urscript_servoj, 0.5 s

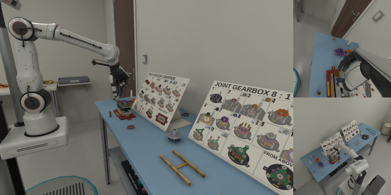R joints 11 -5 115 12 68 -97, 511 10 132, -5 -12 -99, 60 79 -12, 34, tips 21 39 177, 34 94 178, 9 94 178, -15 57 94, -30 56 85. Torso joints 417. Base. Camera 232 -1001 387, 43 86 -26, 89 -45 -1
servoj([0.1940, -0.0820, 2.0062, 0.2112, 1.1952, -1.7011])
rq_move(191)
set_thumb([0.021, 0.039, 0.177])
set_index([0.034, 0.094, 0.178])
set_middle([0.009, 0.094, 0.178])
set_ring([-0.015, 0.057, 0.094])
set_little([-0.030, 0.056, 0.085])
set_torso([0.417])
set_base([0.000, 0.000, 0.0000])

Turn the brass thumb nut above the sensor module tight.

servoj([0.2573, 0.1177, 1.8510, 0.1859, 1.5717, -2.3588])
rq_move(192)
